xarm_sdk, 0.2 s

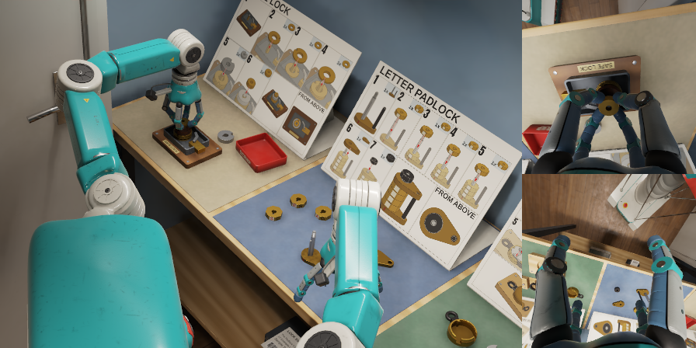R 418 -21 1091, 0 0 -100, 0 100 0, 126, tips 0 -73 123, 72 0 123, 0 72 123, -72 0 123. L 254 727 915, -1 1 -100, -91 42 1, 20, tips 0 17 122, 17 0 122, 0 -17 122, -17 0 122. Base. Camera -7 -976 2215, 20 74 -65, 98 -21 7
right.set_servo_cartesian([418.3, -20.6, 1090.6, -180.0, -0.1, 180.0])
right.set_gripper_position(850)
right.move_thumb(0.0, -72.6, 123.2)
right.move_index(72.4, 0.0, 123.3)
right.move_middle(0.0, 72.4, 123.3)
right.move_ring(-72.4, 0.0, 123.3)
left.set_servo_cartesian([254.2, 726.8, 914.7, 179.4, 0.1, -115.1])
left.set_gripper_position(137)
left.move_thumb(0.0, 16.6, 121.8)
left.move_index(17.0, 0.0, 121.6)
left.move_middle(0.0, -17.1, 121.9)
left.move_ring(-16.8, 0.0, 121.9)
base.move(0.0, 0.0, 0.0)

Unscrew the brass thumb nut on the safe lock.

right.set_servo_cartesian([418.3, -21.1, 1090.5, -180.0, 0.0, 180.0])
left.set_servo_cartesian([254.8, 726.9, 916.5, 179.4, 0.1, -98.6])
left.set_gripper_position(144)
left.move_thumb(0.0, 18.6, 121.8)
left.move_index(19.0, 0.0, 121.6)
left.move_middle(0.0, -18.1, 121.9)
left.move_ring(-17.8, 0.0, 121.9)
